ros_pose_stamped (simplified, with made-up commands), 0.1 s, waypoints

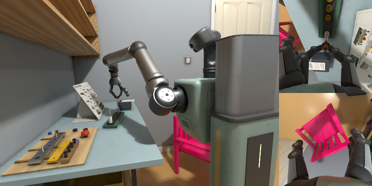R 486 -430 134, 0 0 -100, 0 100 0, 126, tips 0 -75 145, 23 74 147, 0 74 147, -23 74 147. L 593 382 158, -2 -5 -100, 34 94 -5, 11, tips 0 15 145, 23 -86 141, 0 -14 146, -23 -87 141. Base. Camera -491 492 338, 95 -26 -15, -27 -96 -6
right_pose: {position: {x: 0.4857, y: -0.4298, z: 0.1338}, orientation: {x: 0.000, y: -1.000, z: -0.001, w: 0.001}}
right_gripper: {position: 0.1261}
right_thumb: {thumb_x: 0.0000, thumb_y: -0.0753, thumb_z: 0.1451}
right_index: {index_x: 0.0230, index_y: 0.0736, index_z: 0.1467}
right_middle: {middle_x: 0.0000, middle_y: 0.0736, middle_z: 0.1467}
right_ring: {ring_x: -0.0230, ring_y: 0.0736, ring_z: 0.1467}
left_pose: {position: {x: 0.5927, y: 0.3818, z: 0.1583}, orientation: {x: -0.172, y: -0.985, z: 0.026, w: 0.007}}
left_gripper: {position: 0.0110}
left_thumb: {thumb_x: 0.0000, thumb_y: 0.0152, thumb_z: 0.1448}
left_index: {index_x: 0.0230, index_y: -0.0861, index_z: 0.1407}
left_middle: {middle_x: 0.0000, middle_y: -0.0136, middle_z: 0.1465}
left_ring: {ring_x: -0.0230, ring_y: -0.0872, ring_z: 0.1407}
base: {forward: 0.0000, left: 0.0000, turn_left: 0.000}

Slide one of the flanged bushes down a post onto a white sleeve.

right_pose: {position: {x: 0.4854, y: -0.4296, z: 0.1338}, orientation: {x: 0.000, y: -1.000, z: -0.001, w: 0.001}}
left_pose: {position: {x: 0.5972, y: 0.3772, z: 0.1583}, orientation: {x: -0.174, y: -0.984, z: 0.027, w: 0.006}}
left_gripper: {position: 0.0000}
left_thumb: {thumb_x: 0.0000, thumb_y: 0.0109, thumb_z: 0.1434}
left_index: {index_x: 0.0230, index_y: -0.0857, index_z: 0.1409}
left_middle: {middle_x: 0.0000, middle_y: -0.0078, middle_z: 0.1443}
left_ring: {ring_x: -0.0230, ring_y: -0.0879, ring_z: 0.1401}
base: {forward: -0.0004, left: 0.0000, turn_left: 0.000}
